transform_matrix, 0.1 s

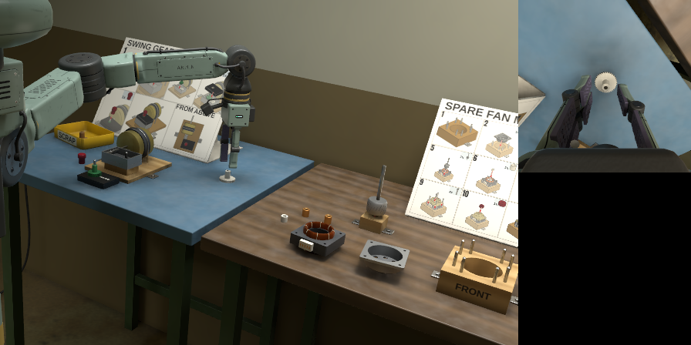R 820 -154 60, 1 0 -100, -72 -69 -1, 37. Base. Camera -435 -844 554, 84 41 -34, 47 -88 10
matrix: 0.692 -0.722 0.013 0.820 -0.722 -0.692 0.001 -0.154 0.008 -0.010 -1.000 0.060; gripper: 0.037
base: 0.000 0.000 0.000

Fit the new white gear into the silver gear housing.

matrix: 0.693 -0.721 0.000 0.815 -0.721 -0.693 0.002 -0.151 -0.001 -0.001 -1.000 0.058
